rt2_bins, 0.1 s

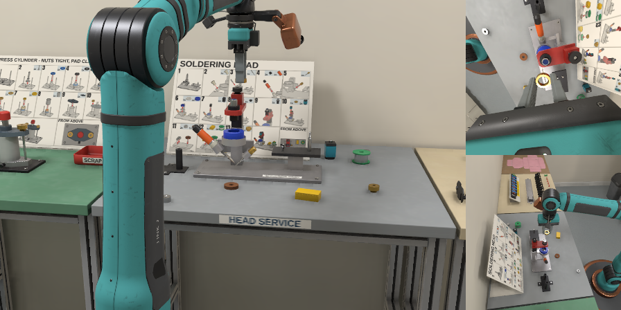R 634 124 261, 1 0 -100, 93 37 1, 27. Camera -568 -568 468, 82 49 -28, 51 -86 0

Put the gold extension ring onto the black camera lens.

0 128 129 123 128 128 128 253
